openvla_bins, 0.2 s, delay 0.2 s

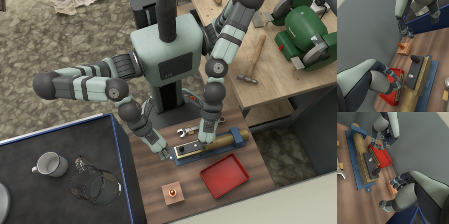R -29 123 823, 5 41 91, 70 64 -33, 47, tips 13 9 105, 18 69 106, 3 69 105, -10 69 102. L 122 98 827, 6 41 91, 16 -90 39, 5, tips 13 -28 104, 13 -52 105, 6 -38 52, -8 -36 47. Base. Camera 937, -6 -41 -91

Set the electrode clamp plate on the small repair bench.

150 125 128 130 138 151 151 128 128 128 128 128 128 128 128 128 128 128 128 159 119 130 129 135 144 0 128 128 128 128 128 128 128 128 128 128 128 128 128 128 128
